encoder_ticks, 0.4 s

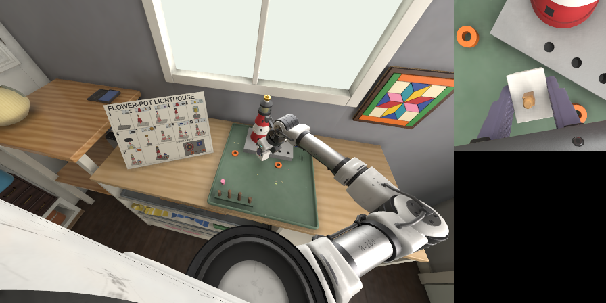R joints 58 81 -97 108 -103 67 4, 763 28 94, 24 24 -94, 73 -68 2, 37. Torso joints 671. Base. Camera 242 25 696, 60 20 -78, 32 -95 0
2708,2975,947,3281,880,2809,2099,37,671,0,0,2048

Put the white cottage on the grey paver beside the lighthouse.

2684,2990,998,3109,1035,2850,1746,27,671,0,0,2048
